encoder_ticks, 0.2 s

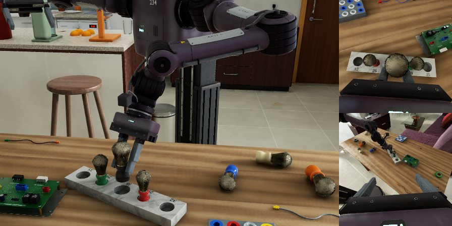R joints 96 58 -70 100 -68 39 -117, 506 -108 367, 6 78 -62, 100 -6 2, 110. L joints 60 82 -74 117 -56 -35 -46, 494 386 83, 51 18 -84, 34 -94 1, 32. Torso joints 726. Base. Camera 860 1016 504, -58 -72 -37, -78 63 1
3139,2708,1252,3187,1273,2486,721,110,2729,2983,1209,3382,1411,1651,1530,32,726,0,0,2048

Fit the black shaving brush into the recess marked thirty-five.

3138,2708,1251,3186,1273,2486,720,110,2758,2974,1206,3459,1332,1621,1619,0,727,0,0,2048
